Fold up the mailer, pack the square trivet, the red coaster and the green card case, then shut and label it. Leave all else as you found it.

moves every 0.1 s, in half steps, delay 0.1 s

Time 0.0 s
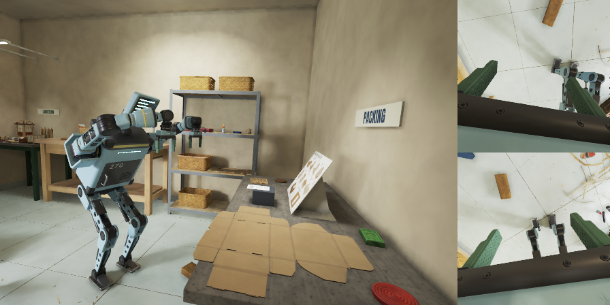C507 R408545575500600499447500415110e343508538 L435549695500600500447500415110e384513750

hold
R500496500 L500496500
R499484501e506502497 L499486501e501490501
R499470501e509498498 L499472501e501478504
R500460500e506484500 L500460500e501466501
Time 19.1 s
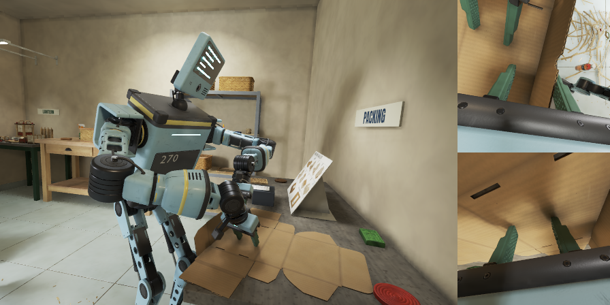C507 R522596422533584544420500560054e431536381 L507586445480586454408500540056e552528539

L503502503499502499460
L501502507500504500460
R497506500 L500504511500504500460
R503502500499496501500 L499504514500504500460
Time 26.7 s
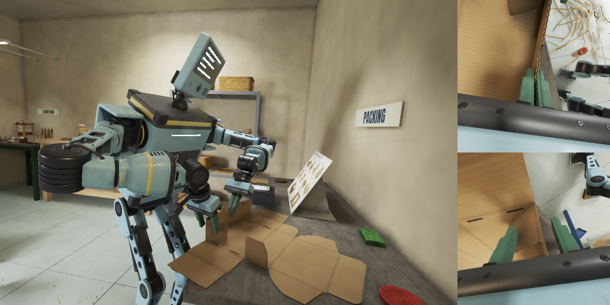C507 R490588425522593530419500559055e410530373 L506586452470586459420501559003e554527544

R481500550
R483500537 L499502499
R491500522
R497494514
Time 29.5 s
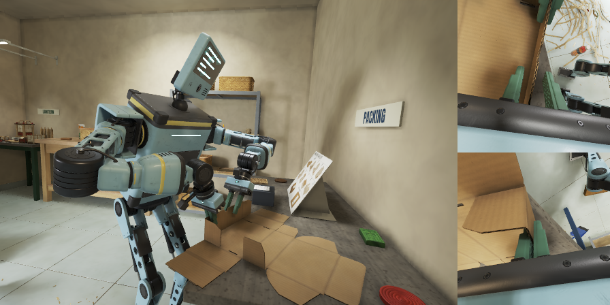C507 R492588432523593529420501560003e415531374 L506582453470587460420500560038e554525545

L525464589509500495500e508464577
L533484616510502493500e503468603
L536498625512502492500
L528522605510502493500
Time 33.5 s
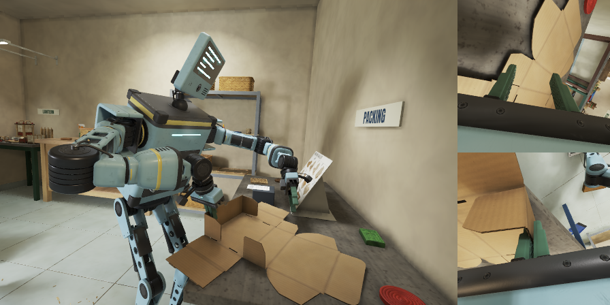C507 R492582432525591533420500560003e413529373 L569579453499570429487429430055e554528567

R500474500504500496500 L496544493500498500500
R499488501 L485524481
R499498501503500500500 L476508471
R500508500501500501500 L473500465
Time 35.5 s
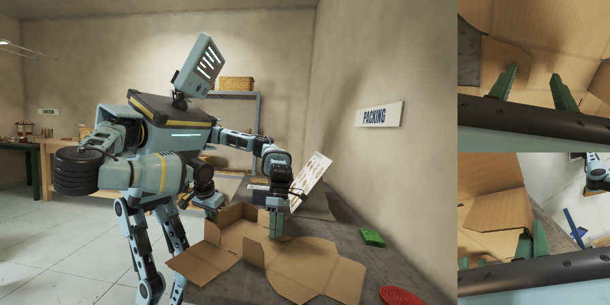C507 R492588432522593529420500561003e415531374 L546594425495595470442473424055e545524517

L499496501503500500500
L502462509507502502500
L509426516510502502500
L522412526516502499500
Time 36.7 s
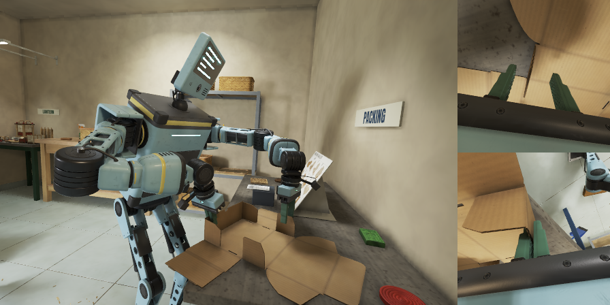C507 R492588432522593530420500560003e415531374 L558585439499600500439500420055e544516514

hold
hold
L500500500500500500460
L500500503500500500460
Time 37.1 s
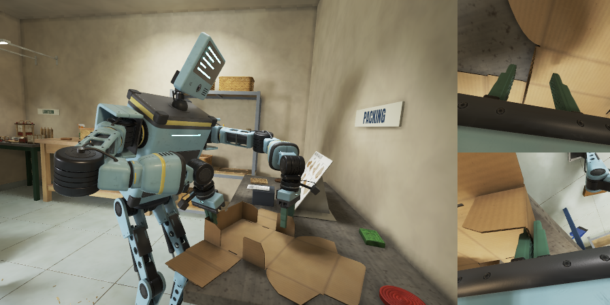C507 R492588432522593530420500560003e415531374 L558587439500600500439500420055e544518513

L500500503500500500460
L500500503500500500463
L498500504
hold
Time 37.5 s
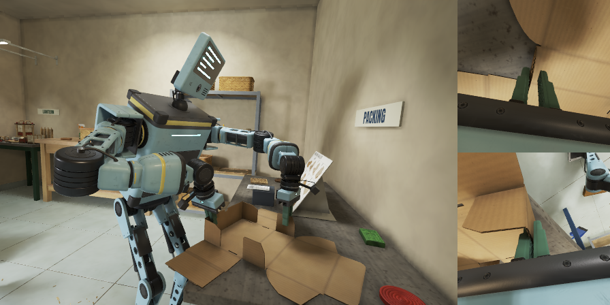C507 R492588432522593530420500560003e415531374 L558587439500600500439500420008e544518514

hold
hold
L493496504497500497500
L488490508493500493504
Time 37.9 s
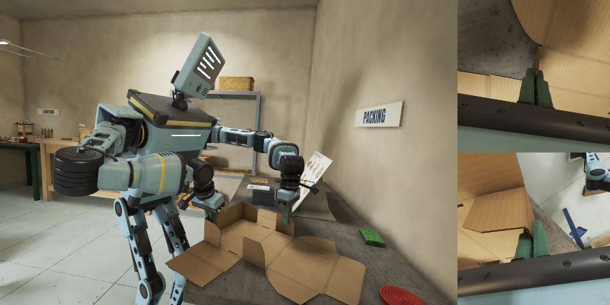C507 R492588432522593530420500560003e415531374 L558587440500600500439500420002e544518514

L480486513491502490500
L472484517488502487500e521472541
L465486521488502487500
L461488522488502490500
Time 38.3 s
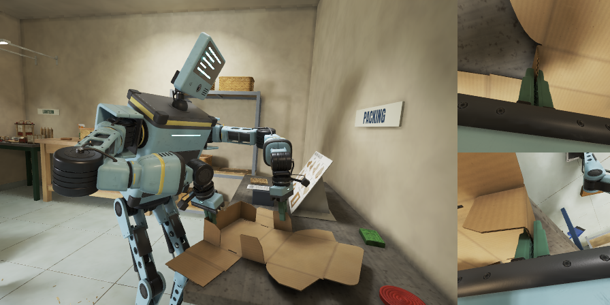C507 R491588432521593531419499559003e415531374 L555585443513599492440501420003e548513522

L459494521488502490504
L458498519486504488500
L457506521486504488500
L458512522488504490500
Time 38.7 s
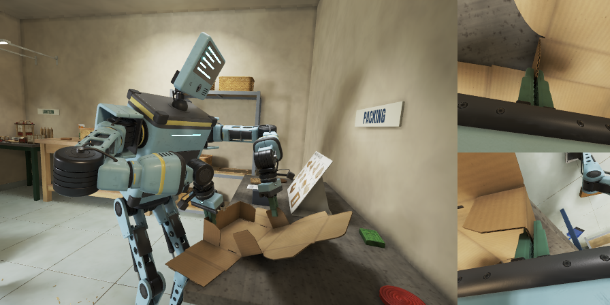C507 R491588432520593531419498559003e415531374 L549584448525595483441501419003e551510529

L461516520489502488500
L463520515489498488500
L464526511491490490500e496512487
L467528506492484491500
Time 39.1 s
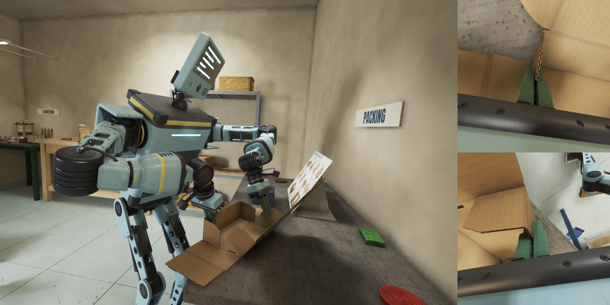C507 R491588432520593531419498559003e415531374 L543585452538589475444501417003e552511532

L472528499493478495500
L476526495494476500500
L482524492494476503500
L486524491495480507504
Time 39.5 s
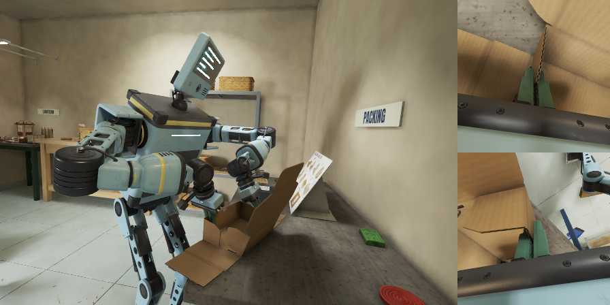C507 R491588432520593531419498559003e415531374 L538588452549584480459502409004e550513525

L492526491497488508500
L496528493497494508500
hold
hold
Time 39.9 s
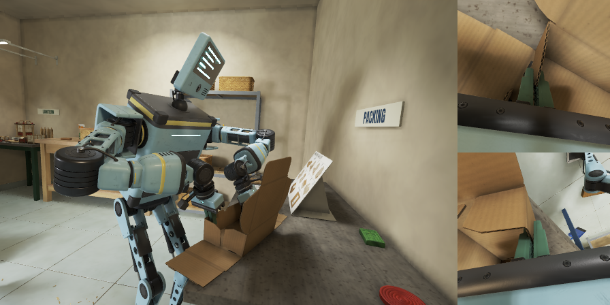C507 R492588432521593530420499560003e415531374 L537591451551584484467502405004e548516521

hold
L499510499
hold
hold
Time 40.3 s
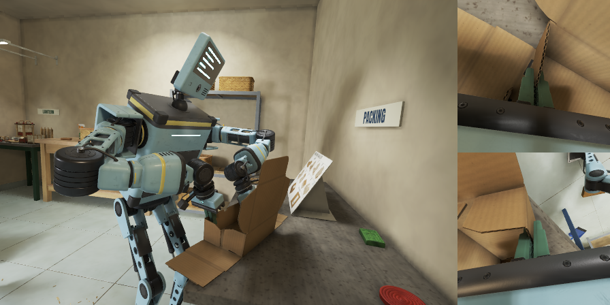C507 R492588432521593530420499560003e415531374 L537591451551585483467501406003e548517521

L499514499498502507509
L499518499
L500524497498500504500
L501524499499500501500
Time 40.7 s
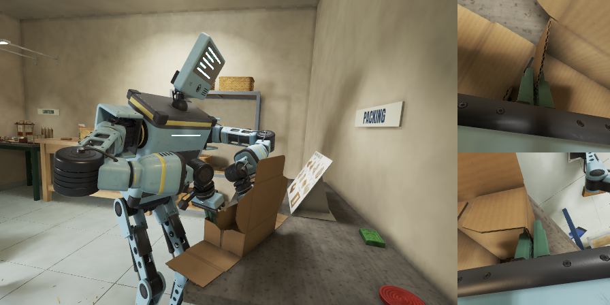C507 R492588432522593530420500560003e415531374 L537593451549586483467500406004e548518522

L501522499e499508499
L501518499e499504499
hold
R500500500501500499500 L503514500
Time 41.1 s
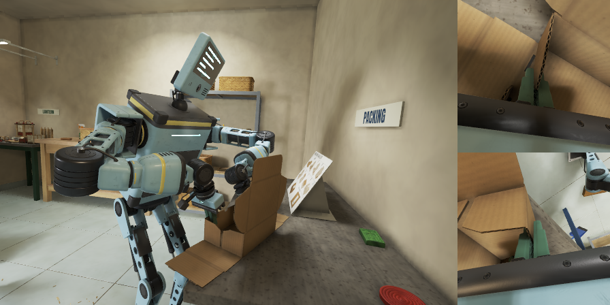C507 R492588432522593530420499560003e415531374 L537595451548586484467501406003e548519521

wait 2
L503508500496500498507
L504504499
L506498497493500495500
L507494496490500493500
L509494495489500491500
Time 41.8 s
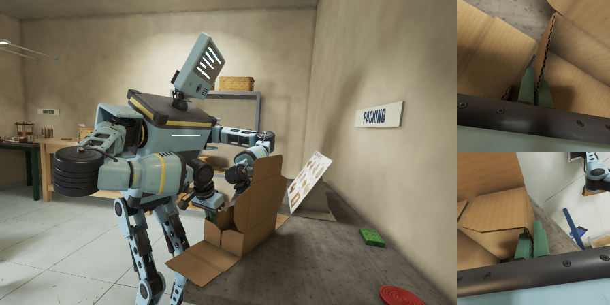C507 R492588432522593530420500560003e415531374 L537595451549586483467501406003e548519521

L509496495492500491500
hold
L504500496494500497500
hold
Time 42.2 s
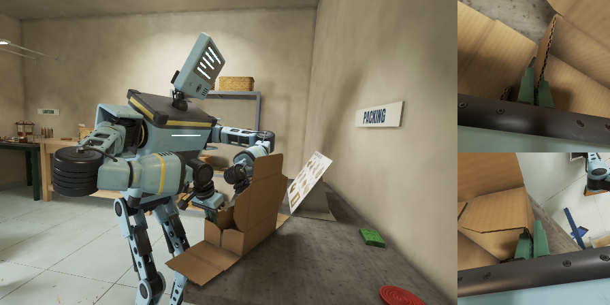C507 R492588432523593529421500561003e415531374 L538594450552583481466499406004e548518521

hold
R500498503500500500540 L501502499496500498490
R500492503500500500540
R500470500503498500540
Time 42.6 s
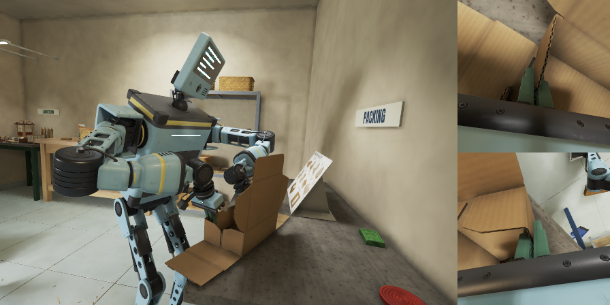C507 R492588432523593529421501561008e415531374 L538593450552583480466499406003e548518521

R499446496501498499533 L501502499
R495438483497490494500
R489444467495480488500 L501502499
R479468438491464478500
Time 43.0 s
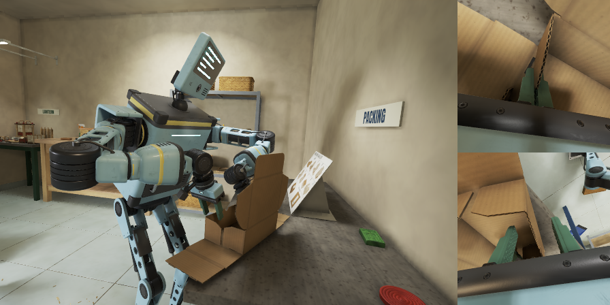C507 R491578431524593529419503558055e414527373 L538593450552583480466498406002e548518521

R471492415487450468500e400486489
R466506404486446464500e394490497
R467508408486446464500e402492503
R470508411486448464500
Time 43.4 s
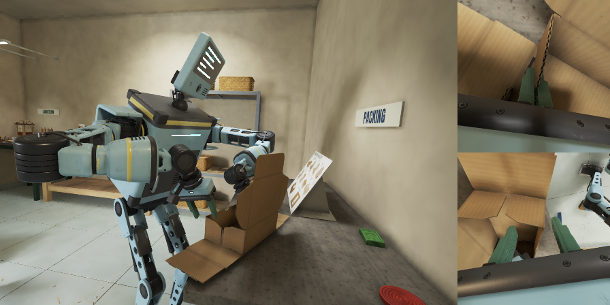C507 R485574414533589531407525528055e395523371 L538593450552583480466498406002e548518521

R470508414484448465500
R471506415484450465500 L501502499
R471506418486450467500 L501502499493500501500
R468506418484450468500 L503502500491500502500
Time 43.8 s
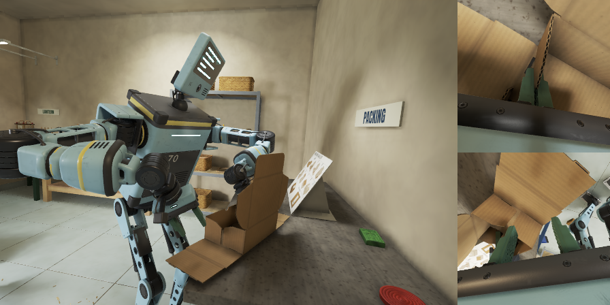C507 R479576395542583537414549489055e379522373 L538593450552583480466498406002e548518521

R470508417484450468500e480512508 L503500500488500505500
R470510417486448467500e488524508 L503500500487500507500
R474518437488458473500e501530504 L503500500484500509500
R485528460492472480500 L503500500484500509500
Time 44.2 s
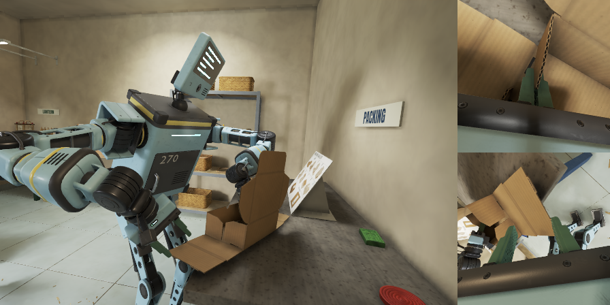C507 R472577377546576546438564455055e374525375 L538593450549584475467491406002e550519525

R496538484499486487500 L501500501484500509500
R503542500502496493500 L501500501486500508500
R509540513503500497500 L501500501488498505500
R516530520 L500502500493498504500
